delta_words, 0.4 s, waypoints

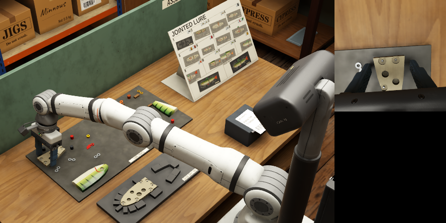R -420 1283 1228, -13 98 -16, -74 1 67, 70. Base. Camera 1312, 0 66 75, 100 0 0

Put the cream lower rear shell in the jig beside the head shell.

R down 3 close 26 B500500500
